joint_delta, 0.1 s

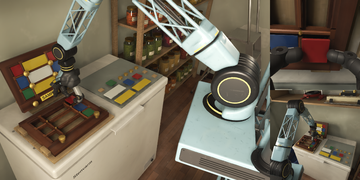R joints 3 50 -3 96 3 32 8, 763 -63 909, 2 -1 -100, 96 -27 2, 39, tips 0 -32 159, 30 95 176, 0 30 160, -30 95 176. Torso joints 621. Base. Camera 141 690 1649, 28 -76 -58, -93 -37 4

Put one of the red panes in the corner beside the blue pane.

R501506500499502495502486t500510495i500500500m500484493r500500500
